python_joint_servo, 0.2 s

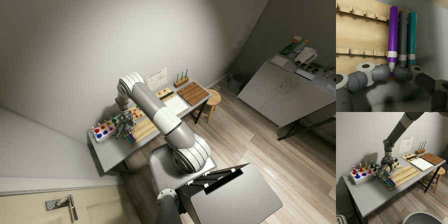R joints -19 71 6 77 0 71 -121, 487 292 783, -53 19 -83, -24 90 36, 3, tips 0 -15 158, 30 112 167, 0 12 160, -30 116 164. Torso joints 848. Base. Camera 4 130 1702, 48 -21 -85, -40 -92 0
arm.servo_j([-0.330, 1.237, 0.100, 1.346, -0.007, 1.233, -2.114])
arm.gripper.move(0.003)
arm.move_thumb(0.000, -0.015, 0.158)
arm.move_index(0.030, 0.112, 0.167)
arm.move_middle(0.000, 0.012, 0.160)
arm.move_ring(-0.030, 0.116, 0.164)
torso.move(0.848)
base.move(0.000, 0.000, 0.000)

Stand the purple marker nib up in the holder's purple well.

arm.servo_j([-0.343, 1.138, 0.086, 1.457, 0.016, 1.151, -2.060])
arm.gripper.move(0.000)
arm.move_thumb(0.000, -0.013, 0.157)
arm.move_index(0.030, 0.113, 0.166)
arm.move_middle(0.000, 0.007, 0.158)
arm.move_ring(-0.030, 0.108, 0.169)
